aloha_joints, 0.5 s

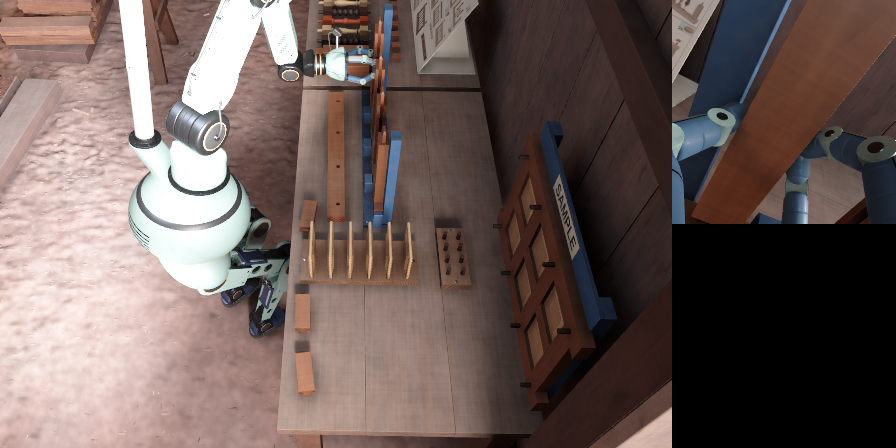R joints -14 24 132 -130 83 -100, 515 -63 184, 80 -59 -1, -59 -80 -3, 32, tips 0 -37 146, 6 16 140, -6 16 140. Torso joints 164. Base. Camera -453 -1055 1289, 37 45 -81, 77 -63 0
[-0.240, 0.420, 2.300, -2.260, 1.445, -1.754, 0.22, 0.000, -0.037, 0.146, 0.006, 0.016, 0.140, -0.006, 0.016, 0.140, 0.164, 0.000, 0.000, 0.000]

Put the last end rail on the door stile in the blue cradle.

[-0.248, 0.438, 2.284, -2.251, 1.449, -1.760, 0.11, 0.000, -0.002, 0.131, -0.008, -0.004, 0.126, 0.008, -0.004, 0.126, 0.164, 0.000, 0.000, 0.000]
